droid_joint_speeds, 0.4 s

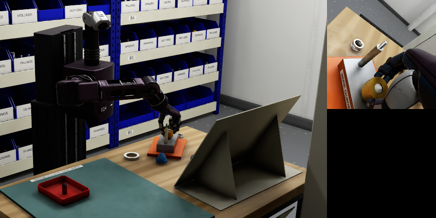R joints 123 61 -114 107 116 -56 -16, 475 -179 73, -1 -1 -100, 56 83 -1, 29, tips 12 18 104, 20 60 106, 5 60 105, -8 34 54, -18 33 49. Torso joints 505. Base. Camera 1175 -1876 759, -37 87 -31, 91 40 4

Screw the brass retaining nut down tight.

[0.34, -0.19, -0.27, 0.58, -1.39, -0.35, 2.99, 0.83, -0.001, 0.002, 0.001, 0.001, -0.004, 0.000, 0.000, -0.005, 0.000, 0.000, 0.000, -0.007, 0.002, 0.000, -0.002, 0.000, 0.000, 0.000, 0.000]
